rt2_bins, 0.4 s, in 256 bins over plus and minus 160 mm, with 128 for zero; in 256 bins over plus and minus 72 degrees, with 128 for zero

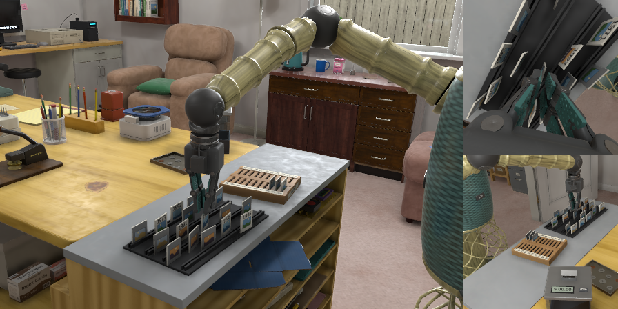R 653 247 78, 0 -1 -100, -98 -22 0, 10. Camera 123 1116 550, 44 -84 -32, -88 -48 3

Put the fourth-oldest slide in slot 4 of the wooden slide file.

0 128 128 115 129 128 129 232
